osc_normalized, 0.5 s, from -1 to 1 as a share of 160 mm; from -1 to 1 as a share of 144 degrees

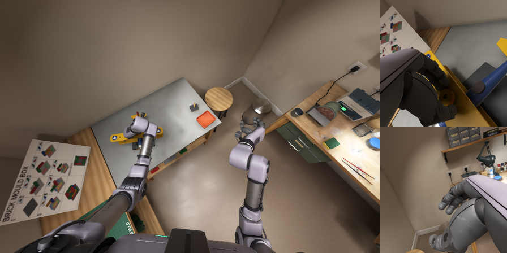R 485 -262 412, 83 7 -56, 22 -96 20, 46, tips 15 16 124, 23 77 126, 5 78 125, -14 78 122, -34 78 109. L 455 398 161, -1 -1 -100, 8 -100 1, 35, tips 15 -21 124, 23 -71 125, 5 -72 125, -11 -40 64, -27 -38 57. Base. Camera 216 5 984, 36 3 -93, 8 -100 0

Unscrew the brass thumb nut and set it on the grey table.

[0.000, 0.000, 0.000, 0.000, 0.000, 0.000, 0.03, 0.000, 0.000, 0.000, 0.000, 0.000, 0.000, 0.000, 0.000, 0.000, 0.000, 0.000, 0.000, 0.000, 0.000, 0.000, -0.004, -0.012, 0.002, 0.000, -0.001, -0.419, 0.27, 0.000, 0.000, 0.000, 0.000, 0.000, 0.000, 0.000, 0.000, 0.000, 0.001, -0.002, 0.008, 0.000, 0.000, 0.000, 0.000, 0.000, 0.000]
